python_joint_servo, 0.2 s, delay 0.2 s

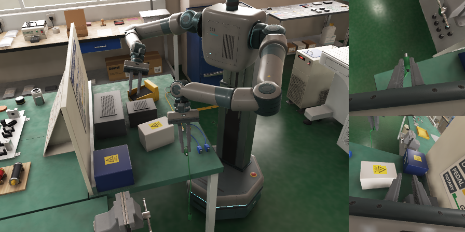R joints 29 72 -40 139 -132 42 11, 546 -238 252, 66 53 -54, 72 -64 26, 29. L joints 80 28 -90 106 -121 102 124, 637 176 161, 29 32 -90, 74 -67 0, 16. Torso joints 813. Base. Camera 1314 755 968, -59 -56 -58, -66 75 -4
right.servo_j([0.514, 1.259, -0.694, 2.417, -2.300, 0.738, 0.199])
right.gripper.move(0.029)
left.servo_j([1.391, 0.497, -1.579, 1.848, -2.115, 1.784, 2.163])
left.gripper.move(0.016)
torso.move(0.813)
base.move(0.000, 0.000, 0.000)

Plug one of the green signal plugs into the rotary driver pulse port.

right.servo_j([0.494, 1.309, -0.668, 2.448, -2.274, 0.862, 0.355])
right.gripper.move(0.049)
left.servo_j([1.463, 0.559, -1.570, 1.903, -2.116, 1.750, 1.985])
left.gripper.move(0.000)
